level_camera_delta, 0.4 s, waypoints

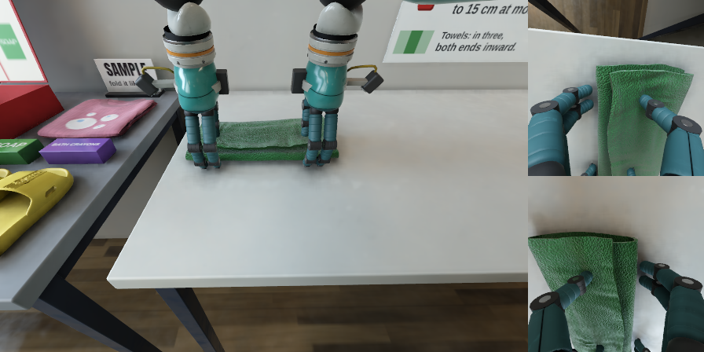R 86 209 341, -1 99 14, 5 14 -99, 66, tips 0 -42 145, 12 41 147, -12 41 147. L -95 208 334, -1 99 15, -4 -15 99, 65, tips 0 42 145, 12 -41 147, -12 -40 147. Base. Head 0 40. Camera 1051, 0 64 76, 100 0 0

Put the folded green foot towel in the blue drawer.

R500503500500500500501t500499500i500500499m500500500 L500503500500500500501t500500500i500500500m500500500 B500500500
